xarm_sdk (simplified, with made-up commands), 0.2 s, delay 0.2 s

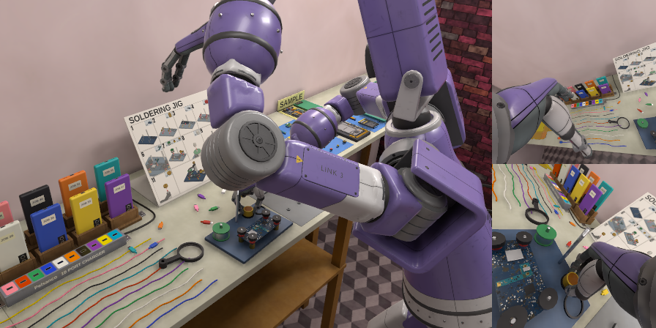R 461 -202 32, 0 0 -100, 97 25 0, 22, tips 15 28 124, 24 65 126, 6 64 125, -10 43 55. L 464 111 541, 0 0 -100, -100 0 0, 96, tips 15 12 123, 21 -106 124, 4 -106 125, -13 -107 122. Base. Camera 111 870 877, 27 -81 -52, -94 -34 3
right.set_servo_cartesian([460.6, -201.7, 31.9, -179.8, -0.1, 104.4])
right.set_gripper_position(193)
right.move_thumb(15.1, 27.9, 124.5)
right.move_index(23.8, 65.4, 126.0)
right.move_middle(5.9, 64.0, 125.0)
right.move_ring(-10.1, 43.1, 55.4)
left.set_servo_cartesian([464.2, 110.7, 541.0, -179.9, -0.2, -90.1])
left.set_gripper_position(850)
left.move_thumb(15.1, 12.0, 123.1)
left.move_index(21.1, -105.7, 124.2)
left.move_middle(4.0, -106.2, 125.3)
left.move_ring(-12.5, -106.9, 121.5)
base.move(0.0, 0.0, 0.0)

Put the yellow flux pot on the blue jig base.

right.set_servo_cartesian([460.7, -201.7, 30.9, -179.8, -0.1, 104.4])
right.set_gripper_position(329)
right.move_thumb(14.9, 17.5, 124.6)
right.move_index(23.9, 75.8, 126.0)
right.move_middle(6.0, 74.4, 125.1)
right.move_ring(-10.1, 41.1, 59.5)
left.set_servo_cartesian([464.7, 110.6, 540.9, -179.9, -0.2, -90.1])
